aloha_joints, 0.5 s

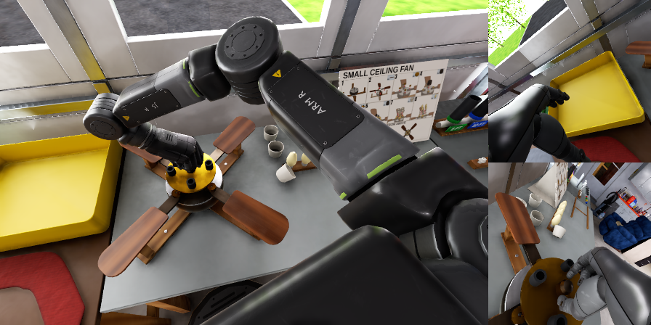R joints 98 -1 -118 69 -73 109 -1, 441 -69 173, -3 -8 -100, -42 -91 8, 19, tips 14 23 124, 15 70 125, 7 44 71, -10 40 65, -21 39 58. L joints 120 77 -107 116 77 -69 42, 447 352 325, 0 0 -100, -100 0 0, 96, tips 15 12 123, 21 -106 124, 4 -106 125, -13 -107 122, -28 -104 102. Torso joints 356. Base. Head -28 52. Camera 62 -32 641, 54 -29 -79, -47 -88 1
[2.097, 1.341, -1.876, 2.028, 1.345, -1.203, 0.734, 1.00, 0.015, 0.012, 0.123, 0.021, -0.106, 0.124, 0.004, -0.106, 0.125, -0.013, -0.107, 0.122, -0.028, -0.104, 0.102, 1.707, -0.012, -2.055, 1.208, -1.268, 1.901, -0.015, 0.20, 0.014, 0.023, 0.124, 0.015, 0.070, 0.125, 0.007, 0.044, 0.071, -0.010, 0.040, 0.065, -0.021, 0.039, 0.058, 0.356, 0.000, 0.000, 0.000, -0.488, 0.909]

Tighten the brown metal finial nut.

[2.096, 1.339, -1.876, 2.026, 1.345, -1.203, 0.734, 1.00, 0.015, 0.012, 0.123, 0.021, -0.106, 0.124, 0.004, -0.106, 0.125, -0.013, -0.107, 0.122, -0.028, -0.104, 0.102, 1.858, 0.134, -2.130, 1.830, -1.870, 1.589, -0.609, 0.19, 0.014, 0.023, 0.124, 0.015, 0.070, 0.125, 0.007, 0.044, 0.075, -0.010, 0.040, 0.065, -0.021, 0.039, 0.059, 0.356, 0.000, 0.000, 0.000, -0.486, 0.907]
